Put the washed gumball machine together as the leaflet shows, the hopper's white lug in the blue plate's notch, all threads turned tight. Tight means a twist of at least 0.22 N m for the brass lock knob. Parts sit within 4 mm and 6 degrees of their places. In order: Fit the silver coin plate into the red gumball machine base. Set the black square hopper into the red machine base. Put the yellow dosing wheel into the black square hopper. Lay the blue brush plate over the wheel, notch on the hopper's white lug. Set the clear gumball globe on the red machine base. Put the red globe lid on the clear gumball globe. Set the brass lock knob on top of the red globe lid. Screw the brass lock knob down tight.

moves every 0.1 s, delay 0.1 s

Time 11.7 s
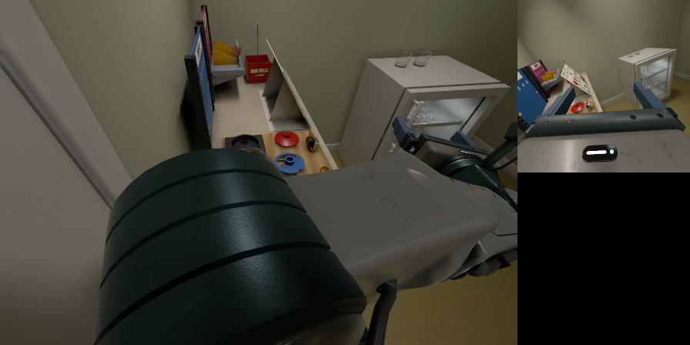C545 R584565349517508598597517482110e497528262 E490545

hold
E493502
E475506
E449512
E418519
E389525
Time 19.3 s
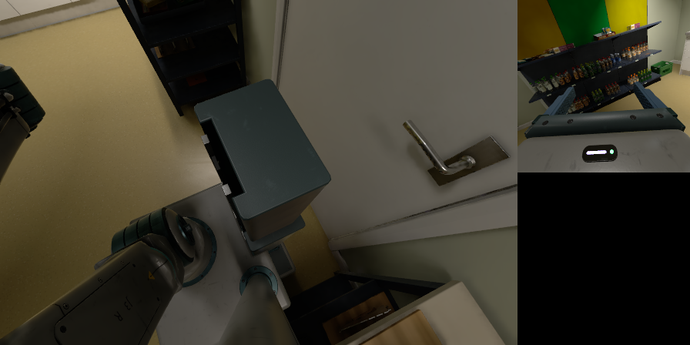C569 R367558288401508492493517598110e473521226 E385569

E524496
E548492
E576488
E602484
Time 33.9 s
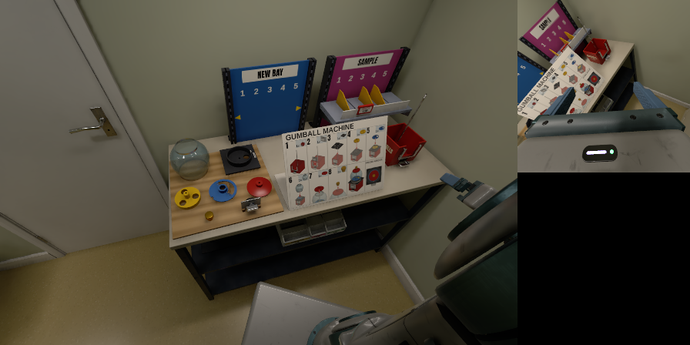C549 R614611332526562574579530447110e538520256 E515549

R460558531479490506500
R457555529480489502500
R454552528482488499500
R451547528484487496500
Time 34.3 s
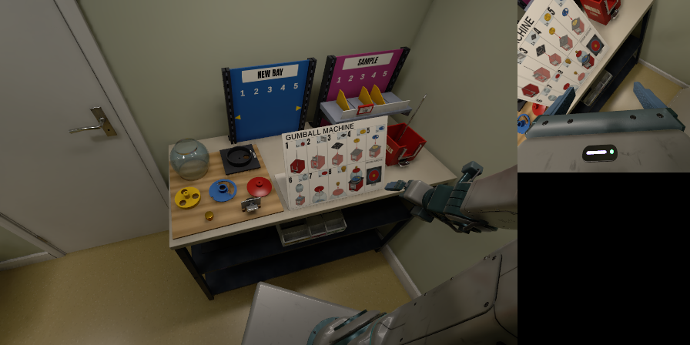C549 R597634344513582556586518452110e554520264 E515549

R448543528487487493500
R445537528490486492500e520510541
R441533527494485491500e512512544
R438528526498485491500e507514545
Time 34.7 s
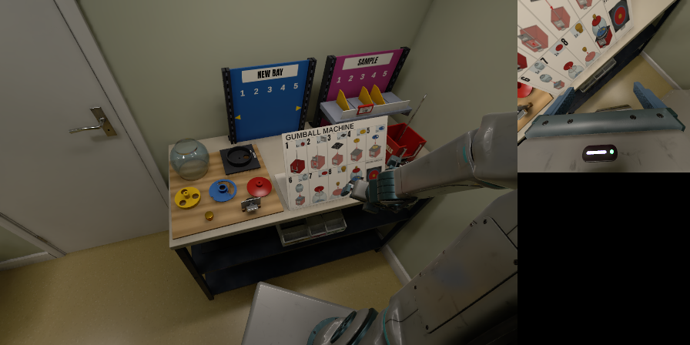C549 R574650355513588545595502469110e563524280 E515549

R434524525502485492500e503516545
R431520522504485494500e498517544
R428516519506485495500e493518542
R428513514508485497500e489518539
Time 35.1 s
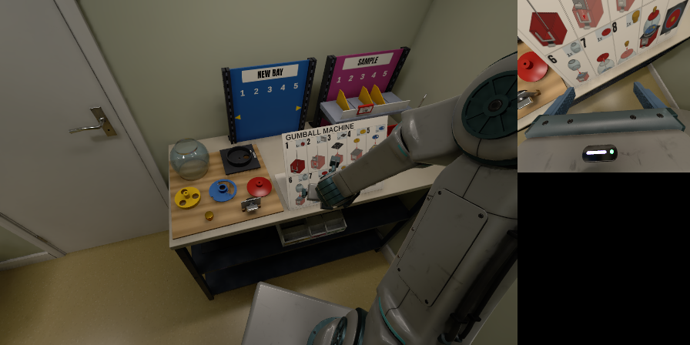C549 R546659364512584552599493490110e562531299 E515549

R429510509508486500500e485518536
R431508504508487502500e483518532
R436505501508489503500e483517528
R442504497508490504500e483517524
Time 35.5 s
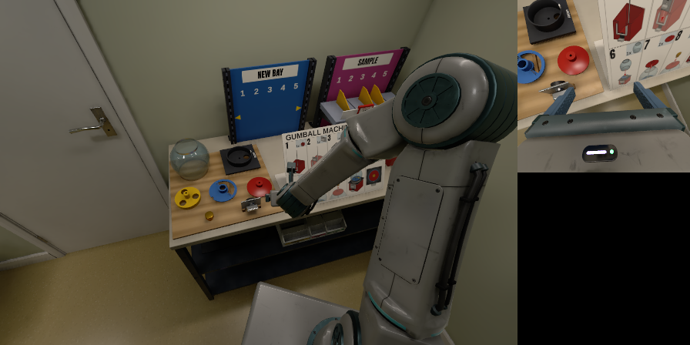C549 R517663366500578563600494508110e555539312 E515549

R449502495507492504500
R457501493505493504500
R466500493504494504500
R477500495503496503500
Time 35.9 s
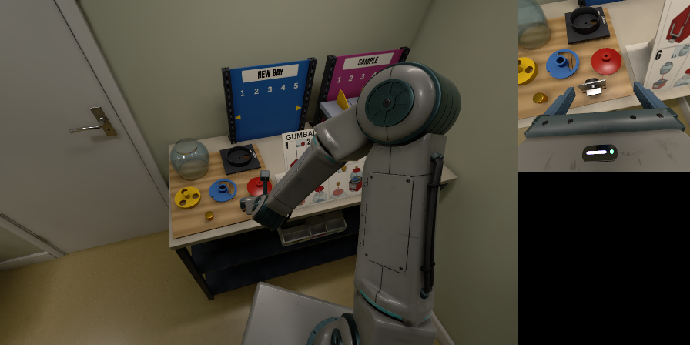C549 R499663363489572568598498517110e549544319 E515549

R486500497502497502500
R494500499
hold
R500500499
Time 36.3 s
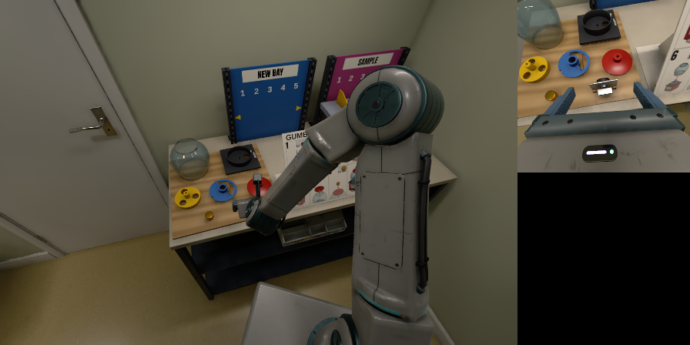C549 R495663362486571569598500520110e547545321 E515549

hold
R500501500500500500460
R500510502500499500460
R500521503500496500462
R500530504500495500500
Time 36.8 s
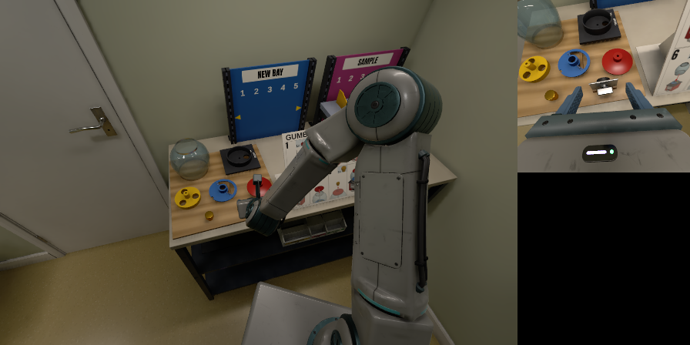C549 R495666363485571569598500521059e548549325 E515549

R500534505500494500500
R499530505500495500500
R499523506500496500500
R499516506
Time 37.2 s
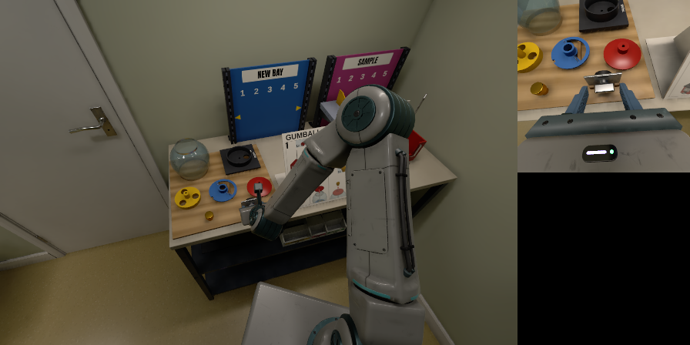C549 R494679364480571568596500528058e549561334 E515549

R499513507
R499509505
hold
hold
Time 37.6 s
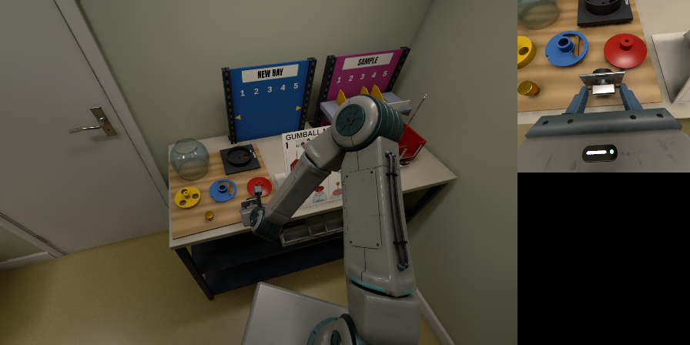C549 R494684367479571568596500529058e549566337 E515549

R500499500500500500460
R500500500500500500460
R500500500500500500460
R500500500500500500490
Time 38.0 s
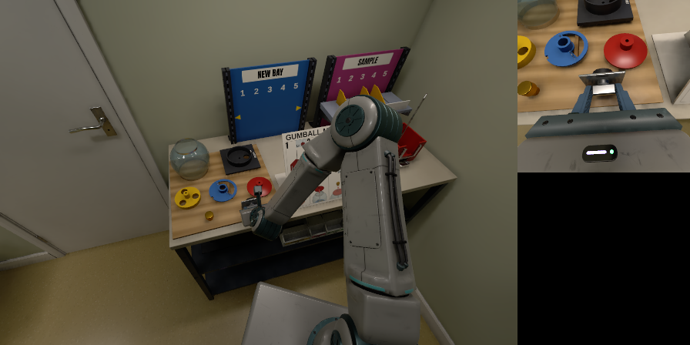C549 R494684367479571568596500530043e549566337 E515549

R500500500500500500490
R500500500500500500490
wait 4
R500489499
R501478499
R506469500
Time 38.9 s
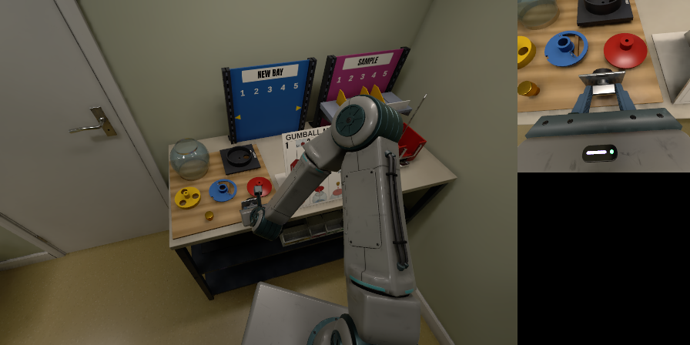C549 R494681367479571567596500530044e550561334 E515549

R513465500
R522461501e514458463
R531459501e518456455
R538460501
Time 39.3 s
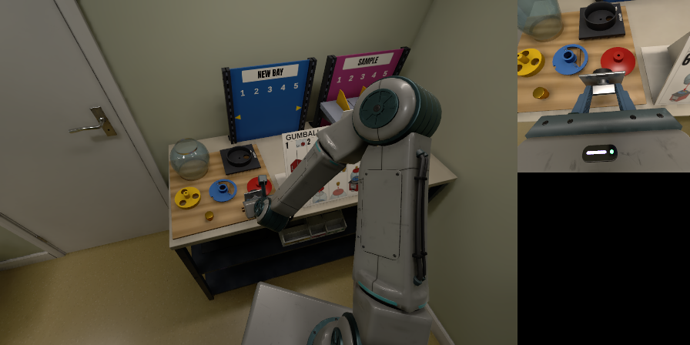C549 R502664367479571567596500530044e556545320 E515549

R543463503
R548470506
R551477508
R554485511
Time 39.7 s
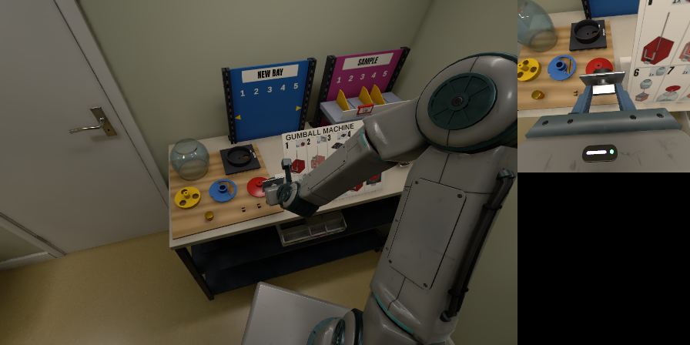C549 R518653369479571567596500530044e567533301 E515549

R555489512
R555494513
R556497513
R556498513
